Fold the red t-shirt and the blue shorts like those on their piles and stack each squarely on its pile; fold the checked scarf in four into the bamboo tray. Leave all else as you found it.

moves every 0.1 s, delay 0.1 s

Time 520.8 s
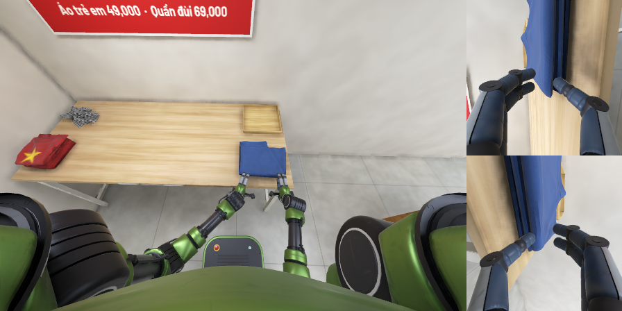C558 R566712339495530595498405530027t500478646i512521647m488521647e548652211 L516712340533531589489595471026t500522645i512479646m488479646e442656234 E500557

B479500500
hold
hold
hold
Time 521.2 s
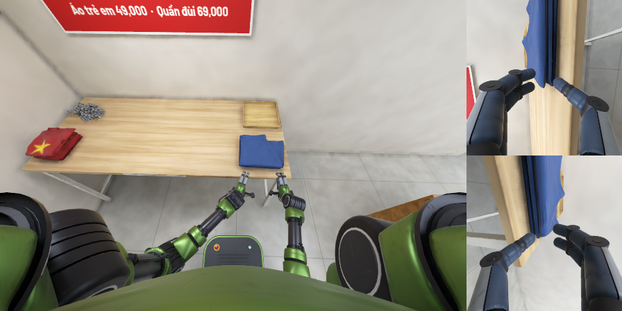C558 R566712343495530595498404530027t500478646i512521647m488521647e548653218 L516712344532530590489595472026t500522645i512479646m488479646e443657240 E500557

hold
hold
hold
hold
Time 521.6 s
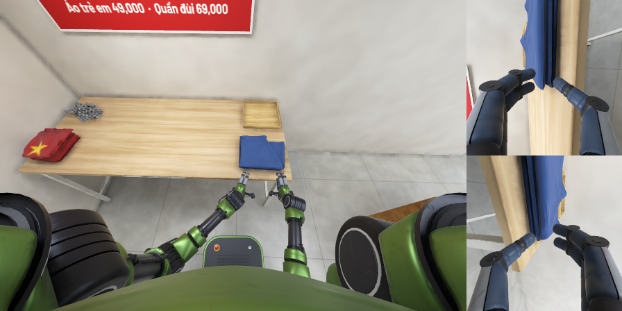C558 R566713340495530595498405530027t500478646i512521647m488521647e548653213 L516712341533531589489595471026t500522645i512479646m488479646e442657236 E500557

hold
hold
hold
hold
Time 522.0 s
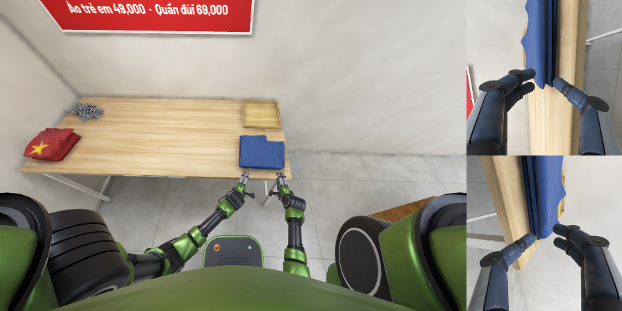C558 R566713341495530595498405530027t500478646i512521647m488521647e548653214 L516712342532531589489595471026t500522645i512479646m488479646e443657237 E500557

hold
hold
B500502500
B500507500
